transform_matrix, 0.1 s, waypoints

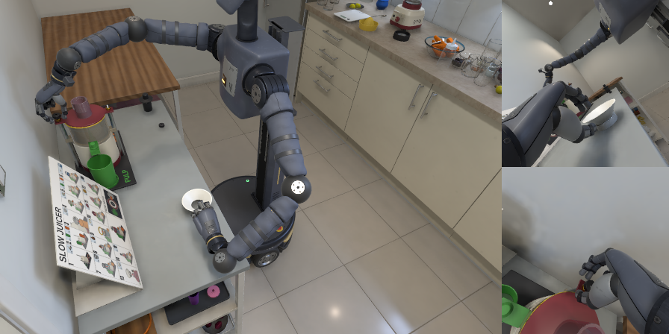R 739 -122 1013, 0 0 -100, 100 1 0, 27, tips 14 25 125, 24 67 126, 6 67 125, -10 40 66, -21 40 60. L 363 340 802, 0 -81 -59, 0 59 -81, 30, tips 15 -24 124, 23 -69 126, 6 -69 125, -10 -40 66, -21 -39 60. Base. Camera 559 1033 1718, -34 -63 -69, -90 44 4
right matrix: -0.015 1.000 0.001 0.739 1.000 0.015 -0.001 -0.122 -0.001 0.001 -1.000 1.013; gripper: 0.027; thumb: 0.014 0.025 0.125; index: 0.024 0.067 0.126; middle: 0.006 0.067 0.125; ring: -0.010 0.040 0.066; little: -0.021 0.040 0.060
left matrix: -1.000 -0.003 0.002 0.363 -0.003 0.589 -0.808 0.340 0.001 -0.808 -0.589 0.802; gripper: 0.030; thumb: 0.015 -0.024 0.124; index: 0.023 -0.069 0.126; middle: 0.006 -0.069 0.125; ring: -0.010 -0.040 0.066; little: -0.021 -0.039 0.060
base: 0.000 0.000 0.000

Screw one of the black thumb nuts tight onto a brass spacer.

right matrix: -0.142 0.990 0.000 0.740 0.990 0.142 0.003 -0.140 0.003 0.001 -1.000 1.012; gripper: 0.026; thumb: 0.016 0.027 0.125; index: 0.024 0.068 0.125; middle: 0.006 0.066 0.125; ring: -0.010 0.040 0.065; little: -0.021 0.040 0.059
left matrix: -1.000 -0.003 0.003 0.363 -0.004 0.589 -0.808 0.340 0.001 -0.808 -0.589 0.803; middle: 0.006 -0.070 0.125; ring: -0.011 -0.040 0.066
base: 0.000 0.000 0.001
